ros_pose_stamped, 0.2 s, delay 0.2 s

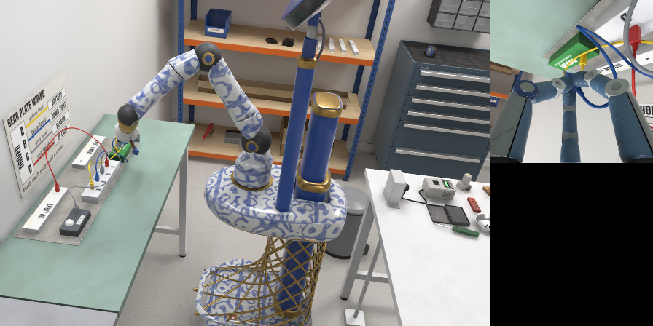R 562 -62 981, 28 -58 -77, 96 20 20, 3, tips 0 -6 143, 11 3 145, -10 3 145. Base. Camera 44 1389 1895, 3 -84 -55, -99 -9 9
pose: {position: {x: 0.5619, y: -0.0624, z: 0.9812}, orientation: {x: 0.620, y: 0.706, z: -0.133, w: 0.314}}
gripper: {position: 0.0026}
thumb: {thumb_x: 0.0000, thumb_y: -0.0058, thumb_z: 0.1430}
index: {index_x: 0.0112, index_y: 0.0031, index_z: 0.1449}
middle: {middle_x: -0.0103, middle_y: 0.0026, middle_z: 0.1449}
base: {forward: 0.0000, left: 0.0000, turn_left: 0.000}

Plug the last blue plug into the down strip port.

pose: {position: {x: 0.6449, y: -0.0408, z: 0.9797}, orientation: {x: 0.713, y: 0.617, z: 0.038, w: 0.330}}
gripper: {position: 0.0112}
thumb: {thumb_x: 0.0000, thumb_y: 0.0002, thumb_z: 0.1400}
index: {index_x: -0.0188, index_y: -0.0049, index_z: 0.1229}
middle: {middle_x: 0.0197, middle_y: -0.0065, middle_z: 0.1229}
base: {forward: 0.0001, left: 0.0000, turn_left: 0.000}
